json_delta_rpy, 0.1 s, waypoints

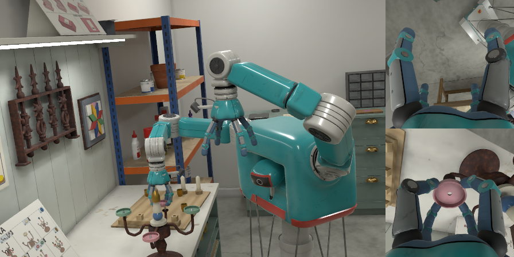R 432 -234 186, 2 2 -100, 85 53 2, 50, tips 0 -32 122, 31 0 123, 0 32 123, -32 0 123. L 384 274 490, 0 0 -100, 0 -100 0, 126, tips 0 73 123, 73 0 123, 0 -73 123, -73 0 123. Base. Camera 891 1271 774, -37 -91 -20, -91 39 -9

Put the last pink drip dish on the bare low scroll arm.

{"right": {"position": {"x": -4.8, "y": 0.5, "z": -2.3}, "rotation": {"roll": 0.2, "pitch": -0.2, "yaw": 0.0}, "grip": 0.28, "thumb": {"thumb_x": 0.0, "thumb_y": 11.8, "thumb_z": -3.8}, "index": {"index_x": -16.9, "index_y": 0.0, "index_z": -5.8}, "middle": {"middle_x": 0.0, "middle_y": -18.0, "middle_z": -5.7}, "ring": {"ring_x": 17.0, "ring_y": 0.0, "ring_z": -5.7}}, "left": {"position": {"x": -0.4, "y": 0.0, "z": 0.1}}, "base": {"forward": -0.2, "left": 0.0, "turn_left": -0.1}}
